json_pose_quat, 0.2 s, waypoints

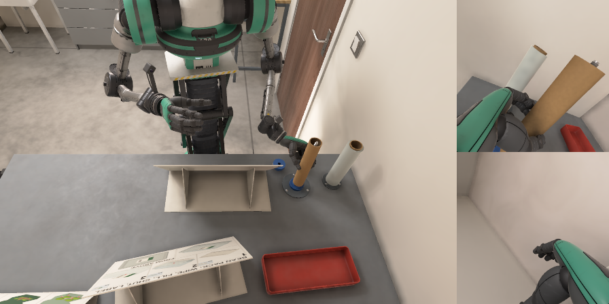R 449 -79 488, 36 93 11, 84 -38 39, 96, tips 15 -12 123, 21 106 124, 4 106 125, -13 107 122, -28 104 102. L 484 297 150, 95 -3 -32, -3 -100 -1, 36, tips 15 -22 124, 24 -72 125, 5 -73 125, -10 -40 60, -21 -40 55. Base. Camera 956 -162 987, -57 18 -80, 25 97 4
{"right": {"position": [0.449, -0.079, 0.488], "rotation": [0.287, -0.463, -0.480, -0.688], "gripper": 0.096, "thumb": [0.015, -0.012, 0.123], "index": [0.021, 0.106, 0.124], "middle": [0.004, 0.106, 0.125], "ring": [-0.013, 0.107, 0.122], "little": [-0.028, 0.104, 0.102]}, "left": {"position": [0.484, 0.297, 0.150], "rotation": [0.007, 0.812, -0.016, 0.583], "gripper": 0.036, "thumb": [0.015, -0.022, 0.124], "index": [0.024, -0.072, 0.125], "middle": [0.005, -0.073, 0.125], "ring": [-0.010, -0.040, 0.060], "little": [-0.021, -0.040, 0.055]}, "base": [0.000, 0.000, 0.000]}

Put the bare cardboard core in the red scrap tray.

{"right": {"position": [0.449, -0.079, 0.489]}, "left": {"position": [0.484, 0.297, 0.188], "rotation": [0.006, 0.812, -0.017, 0.583], "gripper": 0.021, "thumb": [0.020, -0.064, 0.105], "index": [0.021, -0.048, 0.117], "middle": [0.005, -0.051, 0.116], "ring": [-0.010, -0.040, 0.058], "little": [-0.021, -0.040, 0.053]}}
